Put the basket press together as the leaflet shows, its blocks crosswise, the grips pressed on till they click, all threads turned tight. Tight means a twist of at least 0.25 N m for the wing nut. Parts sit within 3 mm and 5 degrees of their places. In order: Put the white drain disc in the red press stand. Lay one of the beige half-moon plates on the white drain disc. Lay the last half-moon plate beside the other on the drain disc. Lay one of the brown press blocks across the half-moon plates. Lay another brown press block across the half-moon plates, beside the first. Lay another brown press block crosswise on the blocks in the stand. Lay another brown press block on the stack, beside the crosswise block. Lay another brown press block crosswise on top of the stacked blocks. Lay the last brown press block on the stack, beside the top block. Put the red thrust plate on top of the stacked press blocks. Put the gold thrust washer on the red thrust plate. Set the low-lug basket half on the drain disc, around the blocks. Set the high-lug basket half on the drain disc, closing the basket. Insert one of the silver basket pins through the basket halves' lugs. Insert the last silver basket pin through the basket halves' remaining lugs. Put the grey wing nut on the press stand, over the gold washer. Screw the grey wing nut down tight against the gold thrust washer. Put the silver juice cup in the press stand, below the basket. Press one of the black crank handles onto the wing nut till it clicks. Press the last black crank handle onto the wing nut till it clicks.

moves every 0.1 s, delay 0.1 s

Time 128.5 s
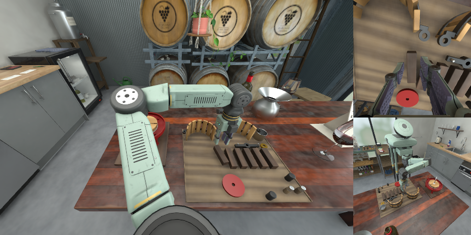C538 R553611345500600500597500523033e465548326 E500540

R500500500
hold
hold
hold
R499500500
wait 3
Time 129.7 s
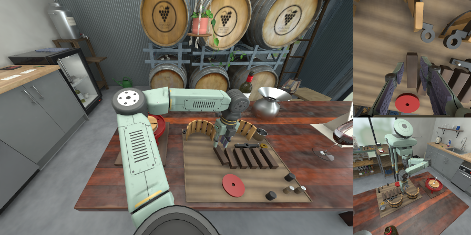C538 R553618345500600500597500523033e465550327 E500540

R500516500
R500511500
R500506500
hold
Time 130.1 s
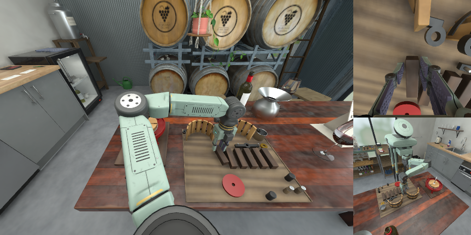C538 R553624345500600500597500523033e465554328 E500540

hold
R500500500500500500482
hold
hold
hold
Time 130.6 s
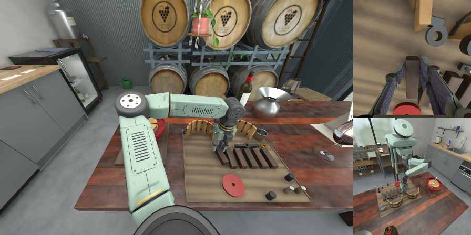C538 R553625345500600500597500523029e464554328 E500540

hold
hold
hold
hold
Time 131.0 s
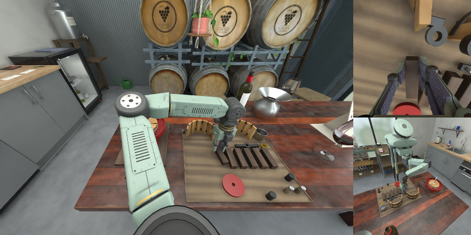C538 R553625345500600500597500523027e464554328 E500540

R500484500
R498467501
R486456506500501500500
R473456511500503500500e478488485
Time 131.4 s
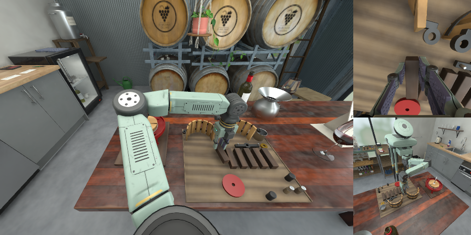C539 R553618345500600500597500523027e464551327 E500540

R463460516499503500500
R457464518499503500500
R455468519500504501500
R453469519500504501500
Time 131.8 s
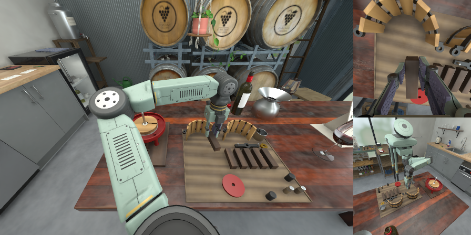C538 R538601351501600500598499519027e453546319 E500540

R450476521500504501500
R449486522500504500500
R445492523500505500500
R446496522500505501500
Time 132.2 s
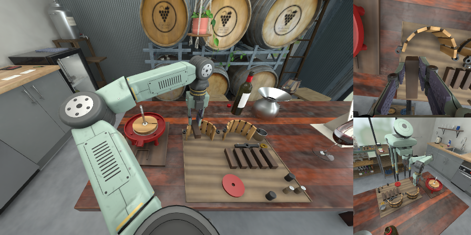C538 R517590359501600500599499513027e442546311 E500540

R446497522500504501500
R445496523500504501500
R446496523501505500500
R447496522501505500500
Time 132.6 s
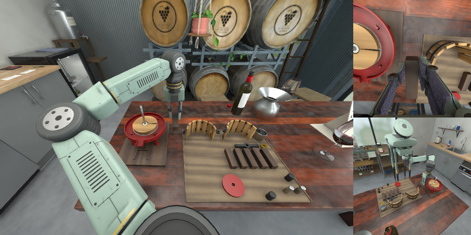C538 R494589368500600499600500506027e434549304 E500540

R450497520500504501500
R460498517500503501500
R471498513501502501500e500491495
R481498508e501489496
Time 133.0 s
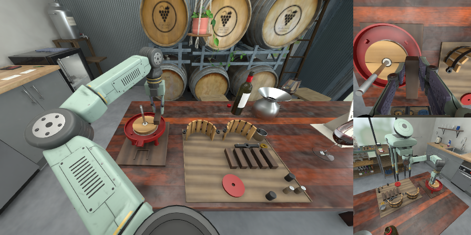C538 R473587377501600499600499500027e431551301 E500540

R492498504
R498500502500501500500
R500501500
R500500499500500500500
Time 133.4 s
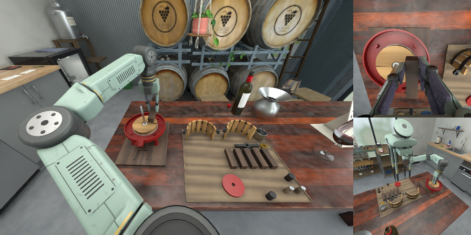C538 R468587379500600500600500498027e431548299 E500540

hold
R499502500
R490512501
R482523501
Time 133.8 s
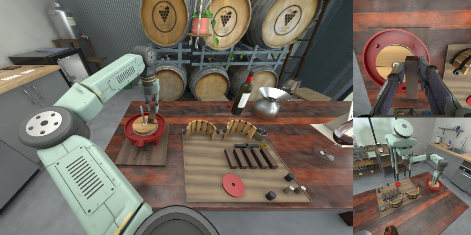C538 R468587379500600500600500498027e431548299 E500540

R484525500
R492521500
R497515500
R498510500
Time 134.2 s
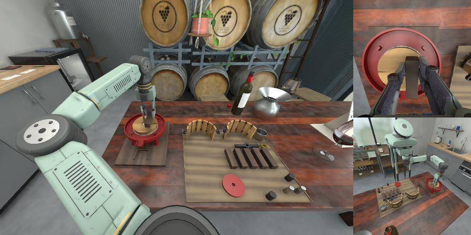C538 R462596379500600500600500498027e428553297 E500540

R499504500
hold
hold
hold
R500500500500500500510
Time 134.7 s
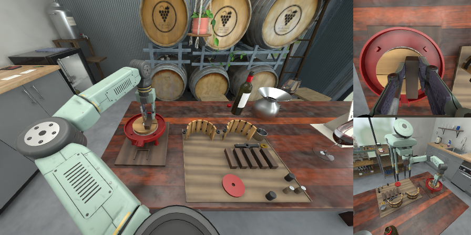C538 R462599379500600500600500498027e427554297 E500540

R500500500500500500508
hold
hold
R500498500
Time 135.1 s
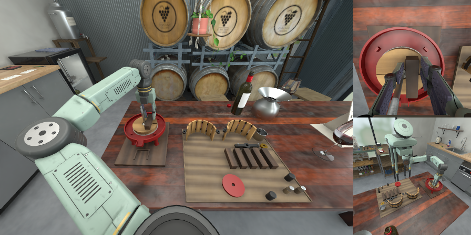C538 R462599379500600500600500498035e427554297 E500540

R500486500
R500472500
R500458500
R502452499
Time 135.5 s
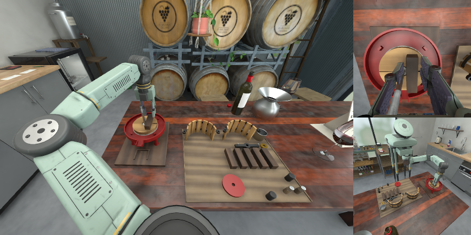C538 R462593379500600500600500498035e428551297 E500540

R508451497
R517459494
R532481488
R545504483
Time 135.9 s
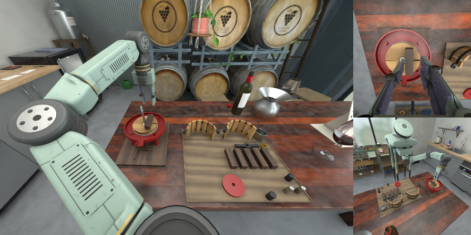C538 R465573378500600500600500498035e434542298 E500540

R552517480
R554520480499499500500
R552521480
R552522480
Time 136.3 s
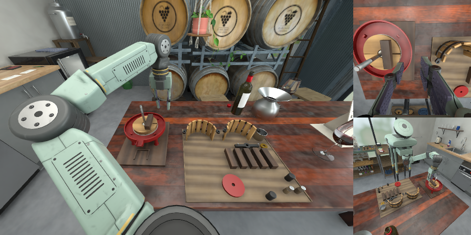C538 R486578370499600500600501499035e435541299 E500540

R552521480
R552520480
R553521480
R553521480500499499500e519503520
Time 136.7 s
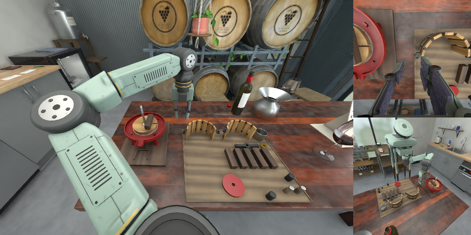C538 R508586362499600500600501499035e440540305 E500540

R551520481e521515527
R552521480e524519530
R552521480e529512527
R551521481
